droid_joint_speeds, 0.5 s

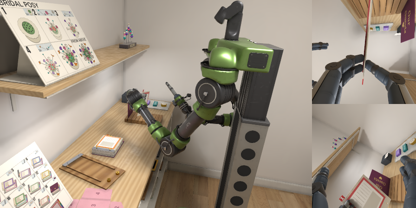R joints -9 -50 140 -147 -52 -92, 317 -355 292, 59 -79 16, -35 -43 -83, 126, tips 0 -81 143, 12 79 143, -12 80 143. L joints -34 23 100 38 -52 -136, 499 -283 268, -24 -92 -30, 96 -27 6, 0, tips 0 8 145, 12 -8 146, -12 -7 146. Torso joints 564. Base. Camera 155 1095 760, 17 -92 -36, -98 -20 6

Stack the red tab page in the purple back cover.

[-0.02, 0.01, 0.00, 0.01, -0.01, -0.02, 0.00, 0.000, 0.000, 0.000, 0.000, 0.000, 0.000, 0.000, 0.000, 0.000, -0.04, 0.47, -0.19, 0.03, -0.72, -0.27, 1.00, 0.000, 0.000, 0.000, 0.000, 0.000, 0.000, 0.000, 0.000, 0.000, 0.000, 0.000, 0.000, 0.000]
